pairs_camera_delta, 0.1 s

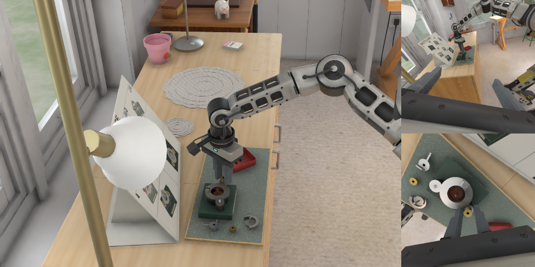R 61 118 1448, 6 81 58, -68 -39 62, 25. L 125 319 854, 0 -34 94, 92 38 14, 110. Base. Camera 1015, -5 -81 -58

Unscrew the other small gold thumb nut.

R: position x=+0 y=-1 z=+1 rotation rx=+2.0 ry=+23.7 rz=+16.6 | L: position x=+0 y=+0 z=+0 | base forward=+0 left=+0 turn_left=+0.0
